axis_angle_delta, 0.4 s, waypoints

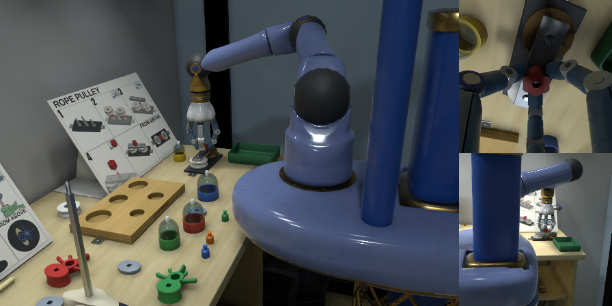R 454 -298 60, 0 -1 -100, -98 19 -1, 26, tips 0 -20 146, 19 10 146, -19 11 146. Base. Camera -30 780 494, 32 -87 -36, -94 -33 -3

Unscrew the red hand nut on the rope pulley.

position: -0.2 -0.1 0.0; rotation: 0.02 0.01 -1.00 18.1; gripper: 3.2; thumb: 0.0 -0.4 0.0; index: 0.3 0.2 0.0; middle: -0.3 0.2 0.0
base: 0.0 0.0 0.0
